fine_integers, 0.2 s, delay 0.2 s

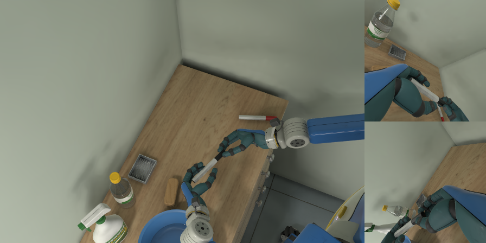R 507 4 968, 17 98 -7, 85 -18 -50, 5, tips 18 35 124, 24 57 125, 7 54 125. L 505 82 971, 14 -99 -9, -86 -16 49, 36, tips 15 -23 124, 24 -74 125, 6 -73 125. Base. Camera 119 457 2247, 38 -30 -87, -71 -70 -7
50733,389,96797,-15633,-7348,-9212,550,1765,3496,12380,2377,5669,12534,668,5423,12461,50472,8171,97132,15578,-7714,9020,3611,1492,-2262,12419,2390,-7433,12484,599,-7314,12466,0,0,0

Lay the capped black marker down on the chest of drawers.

50709,442,96847,-15629,-7343,-9214,0,1664,5596,11580,2120,4481,12043,508,4582,12070,50264,12242,97191,15575,-7714,9006,3362,1503,-2268,12421,2364,-7182,12496,664,-7168,12484,4,-2,0
